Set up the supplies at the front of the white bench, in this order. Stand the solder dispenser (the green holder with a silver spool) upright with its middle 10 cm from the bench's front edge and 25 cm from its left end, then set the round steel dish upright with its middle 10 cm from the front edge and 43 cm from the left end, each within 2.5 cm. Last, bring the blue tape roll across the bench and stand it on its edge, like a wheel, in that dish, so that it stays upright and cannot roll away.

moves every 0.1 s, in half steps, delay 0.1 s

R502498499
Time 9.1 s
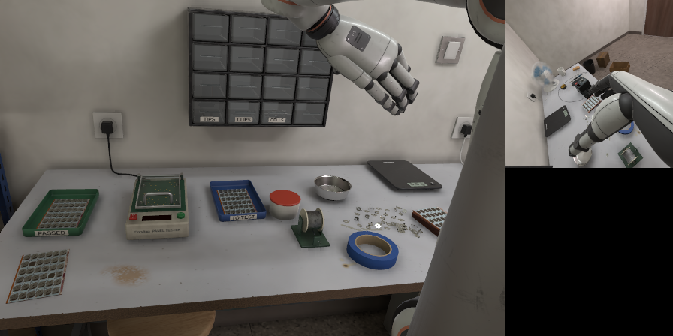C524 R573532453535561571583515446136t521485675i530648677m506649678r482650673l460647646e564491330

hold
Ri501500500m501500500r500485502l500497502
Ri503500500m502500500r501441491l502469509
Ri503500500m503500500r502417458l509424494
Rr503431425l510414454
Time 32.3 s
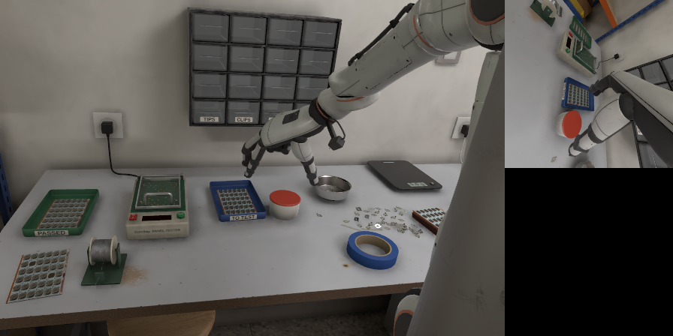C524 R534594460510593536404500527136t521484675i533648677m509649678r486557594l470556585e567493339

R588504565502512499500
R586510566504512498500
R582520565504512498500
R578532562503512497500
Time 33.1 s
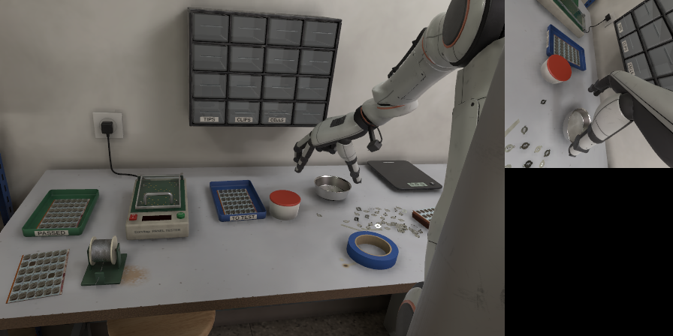C524 R567604485517592535410500543136t521484675i533648677m509649678r486557594l470556585e574500361

R508510510
hold
hold
hold
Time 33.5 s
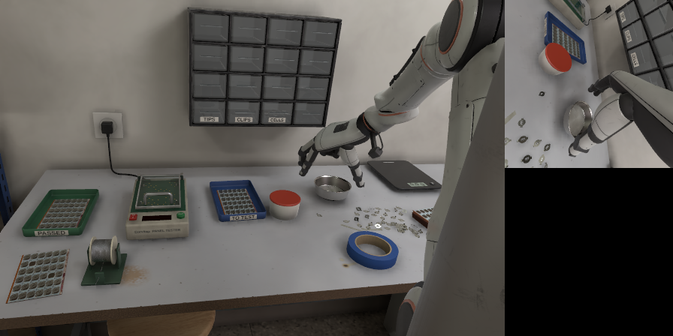C524 R569606487518592536410500544136t521484675i533648677m509649678r486557594l470556585e575501363

R503516507t500507502i500498501m500498500
R509536516i500495501m500495500
R513548521t500506501
R513546521i500496500m500496500
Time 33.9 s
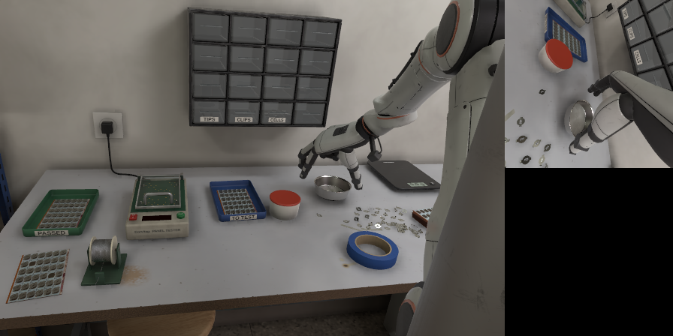C524 R570610489518592536410500544136t521489677i533645678m509647678r486557594l470556585e575503366

R511538515t500499500i501500500m500500499
R508526508t500506501i500497500m500497500r500500499l500500499
R503510503t500501500i500499500m500498500r500500501l500499500
Rt500504501m500497501r500500499
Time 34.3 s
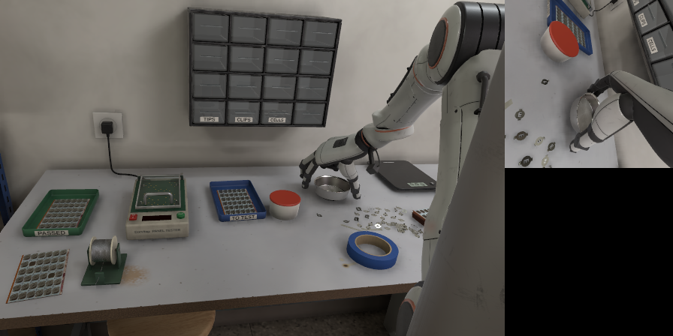C524 R572620493518592536410500543126t521494678i534641678m509643678r486557593l470556584e577507372

Rt500509501i500495501m500494500r500501496l501501497
Rt500498499i500501500m500499500r500501500l501500500
Rt500496499i500499500m500499500r500500502
Rt500499498i500495499m500495500
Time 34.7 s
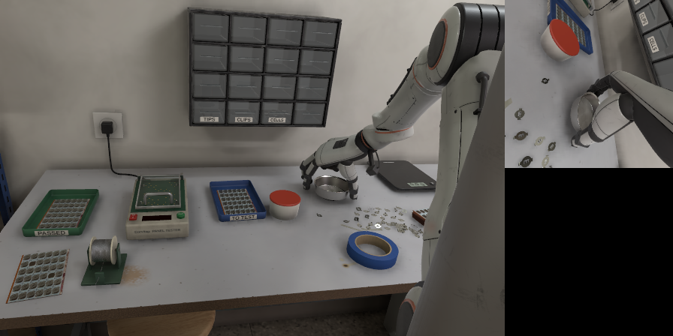C524 R572619493518592536410500544117t522500678i534638679m509638678r486557591l470556583e577507372

Rt500509500i500490500m500489500r500500501
Rt500510500i500490500m500489500
Rt500511500i500489500m500488500
Rt500510500i500490500m500488500
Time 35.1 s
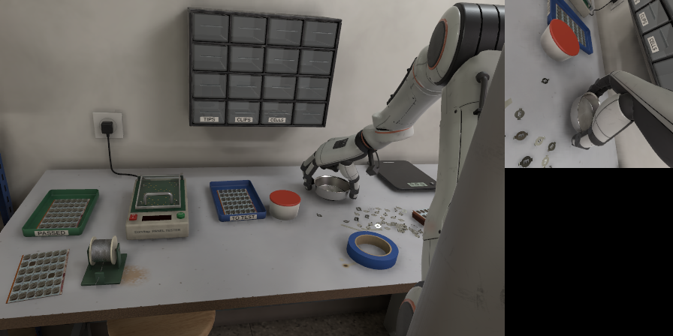C524 R572619493518592536410500544106t522502677i534630678m509629678r486557594l470555585e577507372

Rt500499500i500490500m500489500
Rt499495500i500496500m500500499
Rt499504500i500501500m500499499r500500499
Rt500517500i500499500m500496499r500501496l500501497
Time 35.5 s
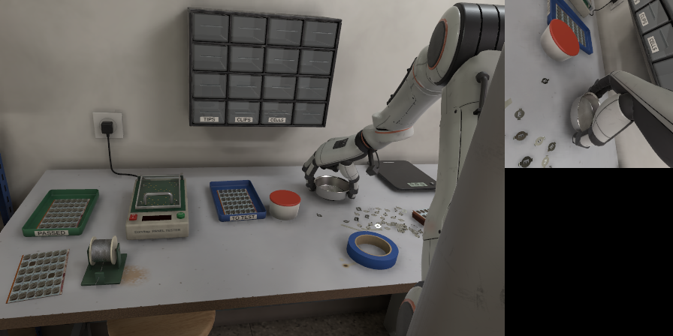C524 R572620493518592536410500544095t522504677i534619678m509620678r486557594l470555585e577507372

Rt501526499i499493499m500490499r500500496l501500496
Rt501523499i499490499m500489498r500500496l501501496
Rt501523499i499488499m500486498r500500496l501501496
Rr500500496
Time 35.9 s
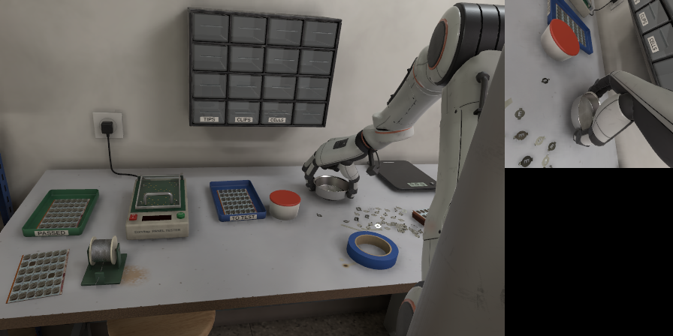C524 R572620493518592536410500544090t522509677i533620678m509621678r486557590l470556581e577507372

Rr500501496l500501497
Rr500501496l500501497
hold
R499496498r499501496l500501497
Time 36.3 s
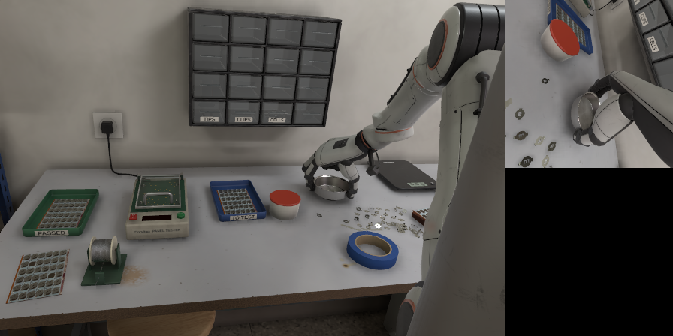C524 R572620493518592536410500544090t522509677i534620678m509621678r486558584l470558576e577507372

R499480498
R496460495500498500500
R491436489500492500500r500502498l500501498
R482426477500484500500
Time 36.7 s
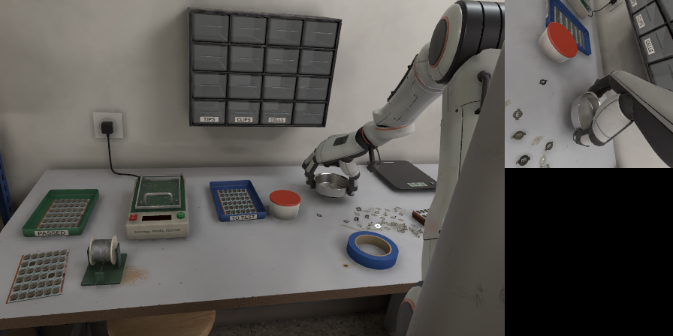C524 R571614493517592536409500542090t522509677i534620678m509621678r486559581l469558574e576505369

R461438458500480500500
R440462436500480500500
R430480426500482500500
R426488423498484501500
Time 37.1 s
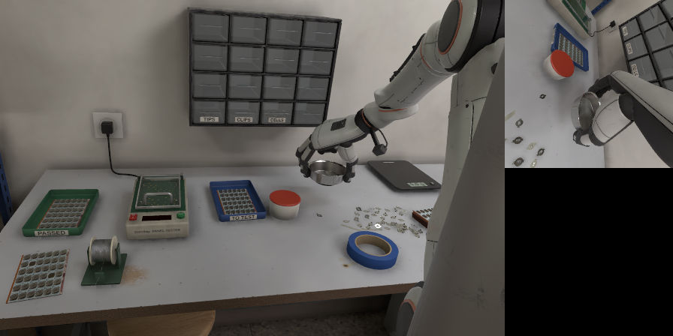C524 R563604484513591539405500530090t522509677i534620678m509621678r486560580l469559572e574500361

R429494424498484501500
R429496424499482503500
R429494424499482503500
R426494423498482501500
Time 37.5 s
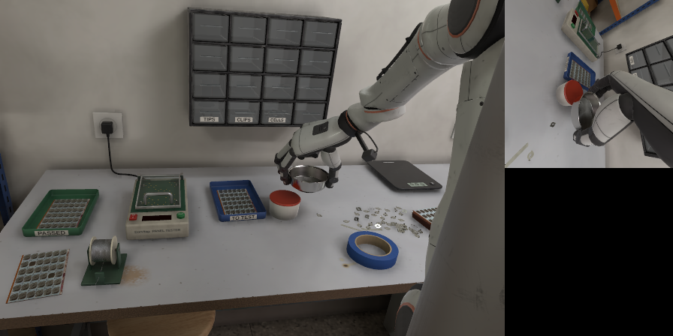C524 R547602468508591540402500518090t522509677i534620678m509621678r486560580l469559572e570495349

R429496424498482501500
R429496424498480501500
R430496426498482501500
R429494424499482503500
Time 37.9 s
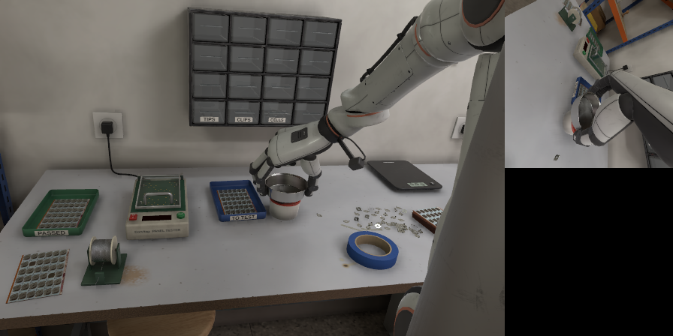C524 R531602452503591541400501505090t522509677i534620678m509621678r486560580l469559572e567492338

R429494424497482503500
R429494424496480502500
R429496424498480501500
R430496426499482503500
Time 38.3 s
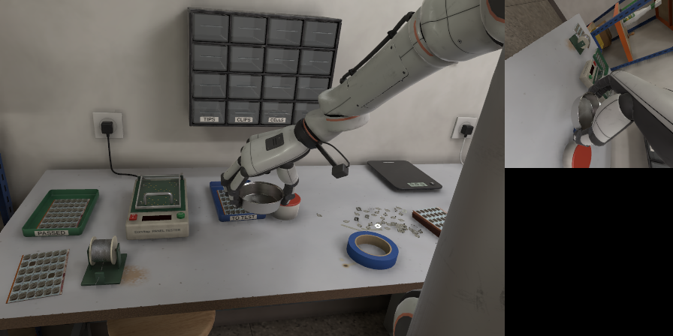C524 R512601433497591540401501489090t522509677i534620678m509621678r486560580l469559572e567491326

R429496424499482503500
R430496426499484503500
R430500426499484503500
R432510427499482503500
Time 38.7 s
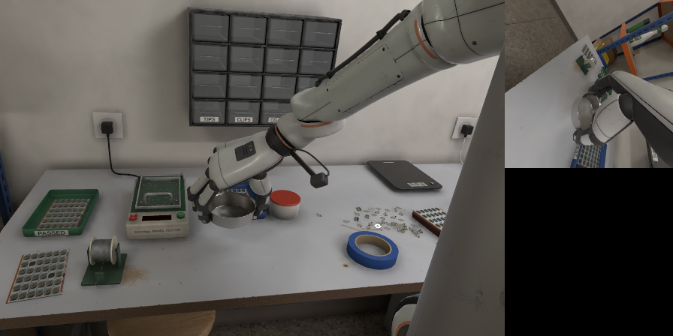C524 R498601419492591540402501479090t522509677i534620678m509621678r486560580l469559572e568491321

R443528437497480503500
R456546451497478503500
R472554470499482503500
R487556484498488501500
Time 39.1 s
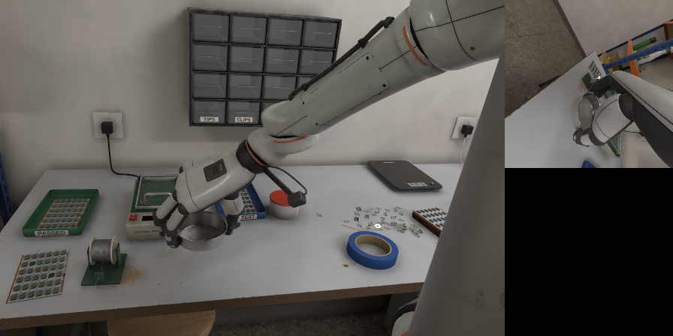C524 R485607405486591538406501465090t522509677i534620678m509621678r486560580l469559572e568491323

R498546494
R502534499499498503500
R502520499
R502514499
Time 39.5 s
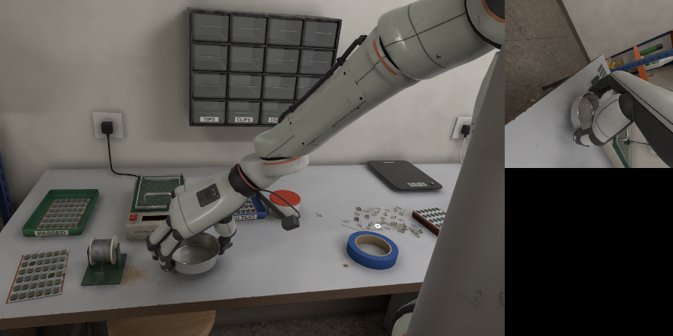C524 R483618403484592537409500460090t522509677i534620678m509621678r486560580l469559572e563492331

R502506499
hold
hold
R502498499
hold
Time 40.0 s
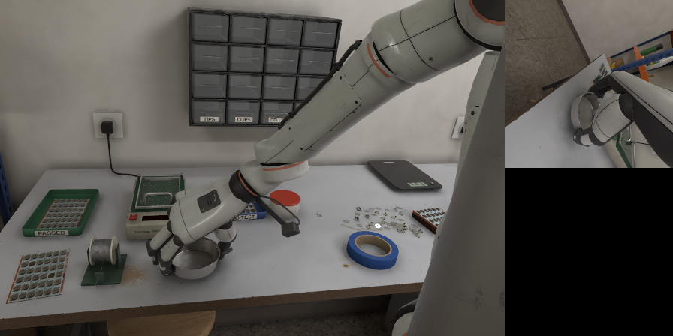C524 R483620403484592537409500460090t522509677i534620678m509621678r486560580l469559572e562492331

R503500501
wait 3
R502500499t500511500i500494500m500493499
Rt501500500i500500501m500499500
Rt500499500i500501500m500501500
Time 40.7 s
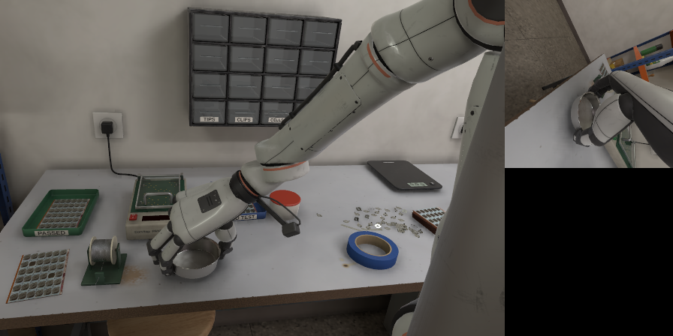C524 R483620404483591537409500460091t522508677i534620678m509621678r486560580l469559572e562492331

Rt500499500i500502500m500502500
Rt500499500i500502499m500502500
Rt500498500i500503500m500503500
Rt500492500i500510500m500509500r500500504l501498504
R502498499t499487500i500514500m500514500r500498505l500498504
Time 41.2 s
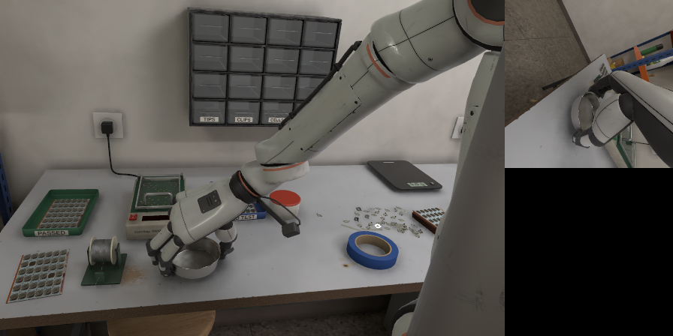C524 R483620404484592537409500460098t522505677i534624678m509625678r486560580l469559572e562492332

Rt499484499i499513500m500517500r500496506l501497508
Rt500486498i500515499m500517500r500498507l500499505
Rt500491499r500499506l500500505
Rr500501505l501500502
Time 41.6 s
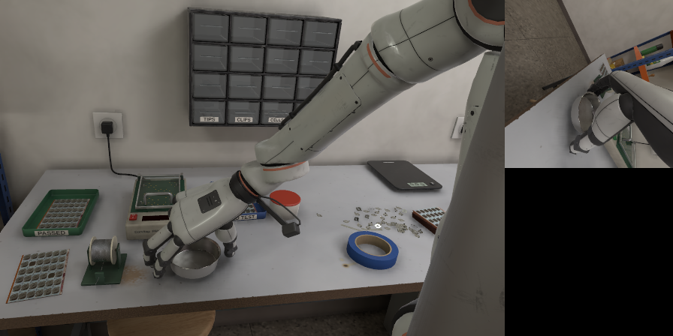C524 R483620404484592537409500460136t522487675i534644678m509646678r486557588l469556580e562492331

Ri500502500r500500503l501500502
Ri500502500r500500503l501500502
Rl500500502
Rl500499502
